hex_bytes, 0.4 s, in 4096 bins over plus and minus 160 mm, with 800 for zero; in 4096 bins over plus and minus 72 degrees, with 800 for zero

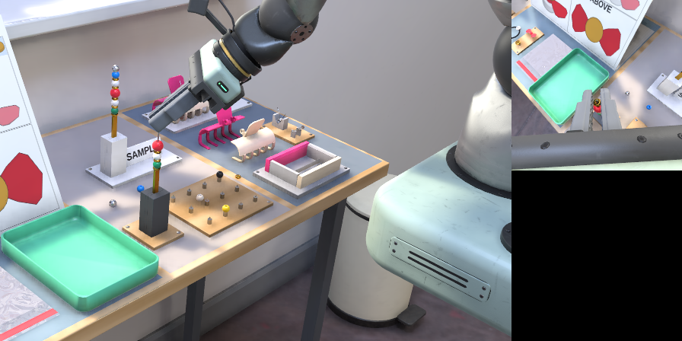R -81 458 966, -70 71 -7, -11 0 99, 9. Camera 647, 5 48 88, 99 -11 0

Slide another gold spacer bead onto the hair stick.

76A7FF892800800800EEB
